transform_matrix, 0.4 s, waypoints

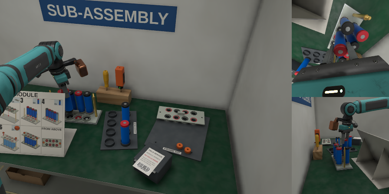R 668 166 969, 8 -6 -100, 64 77 0, 37. Camera -72 -461 1587, 78 23 -58, 30 -95 2
matrix: -0.764 0.641 0.075 0.668 0.639 0.767 -0.058 0.166 -0.095 0.003 -0.995 0.969; gripper: 0.037

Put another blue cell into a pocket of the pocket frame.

matrix: -0.758 0.648 0.074 0.668 0.646 0.762 -0.051 0.171 -0.089 0.009 -0.996 0.934; gripper: 0.000
